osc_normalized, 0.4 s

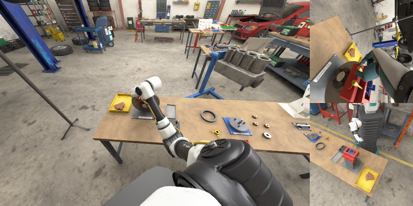R 560 -272 264, 39 -31 -87, 63 78 0, 10, tips 16 29 124, 15 62 126, 7 45 64, -10 41 57, -22 42 51. Base. Head -35 44. Camera 64 -51 748, 57 -41 -71, -58 -81 0

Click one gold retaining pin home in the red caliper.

[-0.080, 0.059, 0.000, 0.000, 0.000, 0.000, 0.83, 0.000, 0.000, 0.000, 0.000, 0.000, 0.000, -0.007, -0.007, 0.036, 0.000, -0.002, 0.023, 0.003, -0.023, 0.037, 0.000, 0.000, 0.000, 0.000, 0.000]
